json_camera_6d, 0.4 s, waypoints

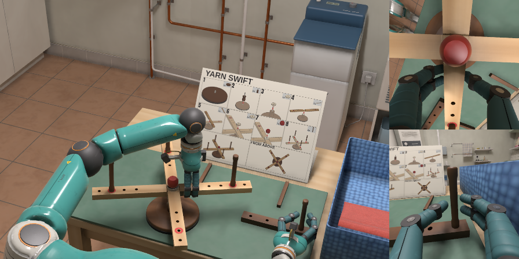R 305 251 1673, 44 -50 75, 90 26 -35, 20, tips 0 -19 146, 12 18 147, -12 18 146. L -15 169 1712, -4 82 57, -11 -57 81, 27, tips 0 22 145, 12 -22 146, -12 -22 146. Base. Camera 1225, 2 -82 -57
{"right": {"position": [0.305, 0.251, 1.673], "rotation": [0.020, -0.823, -0.567, 0.900, 0.262, -0.349], "gripper": 0.020, "thumb": [0.000, -0.019, 0.146], "index": [0.012, 0.018, 0.147], "middle": [-0.012, 0.018, 0.146]}, "left": {"position": [-0.015, 0.169, 1.712], "rotation": [-0.993, 0.032, -0.112, -0.110, -0.570, 0.814], "gripper": 0.027, "thumb": [0.000, 0.022, 0.145], "index": [0.012, -0.022, 0.146], "middle": [-0.012, -0.022, 0.146]}, "base": [0.000, 0.000, 0.000]}

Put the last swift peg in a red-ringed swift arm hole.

{"right": {"position": [0.305, 0.252, 1.673], "rotation": [0.020, -0.824, -0.567, 0.900, 0.262, -0.349], "gripper": 0.000, "thumb": [0.000, -0.009, 0.146], "index": [0.012, 0.009, 0.147], "middle": [-0.012, 0.010, 0.147]}, "left": {"position": [-0.015, 0.170, 1.713], "rotation": [-0.993, 0.032, -0.111, -0.109, -0.571, 0.814], "gripper": 0.012, "thumb": [0.000, -0.010, 0.129], "index": [0.012, 0.006, 0.133], "middle": [-0.012, 0.007, 0.133]}, "base": [0.000, 0.000, 0.000]}
